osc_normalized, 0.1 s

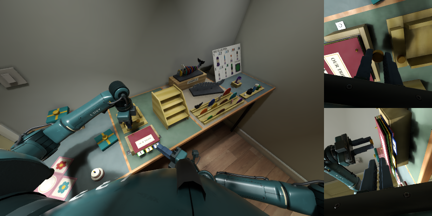R 340 63 90, 48 87 -10, -9 -7 -99, 6. L 432 237 106, 0 0 -100, 97 24 0, 21. Base. Head 10 45. Camera 109 14 578, 70 12 -71, 17 -98 0

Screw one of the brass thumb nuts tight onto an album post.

[0.019, -0.077, 0.026, 0.000, 0.000, 0.000, 0.85, -0.064, -0.038, -0.011, 0.002, -0.006, 0.053, 0.69, 0.000, 0.000, 0.000, 0.000, 0.000]
